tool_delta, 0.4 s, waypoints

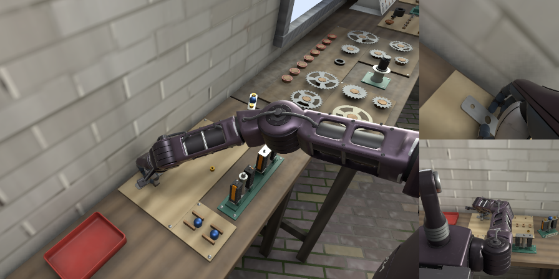R -169 669 514, 0 100 0, -69 0 72, 11, tips 15 22 91, 15 55 92, 5 37 57, -8 34 51, -17 33 46. Base. Camera 1536, 0 70 71, 100 -1 0

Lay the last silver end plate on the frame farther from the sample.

R496494470500500500489t500503499i501494498m500501497r499501498l500500498 B500500500
